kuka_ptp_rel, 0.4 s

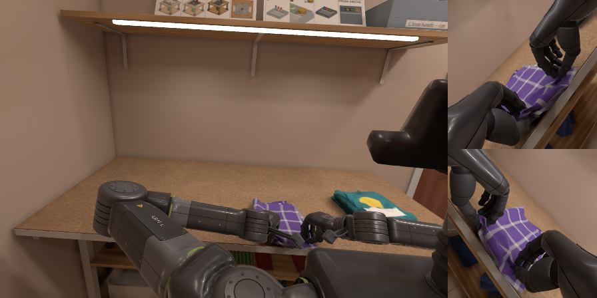R joints 83 36 -83 129 28 -75 70, 472 -15 25, 26 12 -96, 86 41 28, 0, tips 17 44 122, 22 59 126, 4 57 125, -12 52 122, -27 54 109. L joints 103 54 -106 136 24 -58 81, 464 106 24, 30 -14 -95, -86 39 -32, 0, tips 16 -44 121, 21 -59 124, 4 -57 124, -13 -55 122, -28 -57 109. Torso joints 180. Base. Camera -128 255 510, 95 3 -31, 5 -100 6

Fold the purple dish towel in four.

R: PTP_REL {A1 0.79, A2 -1.14, A3 0.47, A4 -0.52, A5 2.66, A6 -2.17, A7 0.15}
R: GRIP(13.0)
R: SET_thumb({thumb_x -2.6, thumb_y -24.3, thumb_z 7.1})
R: SET_index({index_x 0.2, index_y 14.1, index_z 3.9})
R: SET_middle({middle_x -0.7, middle_y 8.9, middle_z 2.6})
R: SET_ring({ring_x 0.0, ring_y 8.5, ring_z -0.1})
R: SET_little({little_x 0.1, little_y 9.3, little_z 0.0})
L: PTP_REL {A1 0.00, A2 0.04, A3 -0.02, A4 0.10, A5 -0.05, A6 -0.06, A7 0.04}
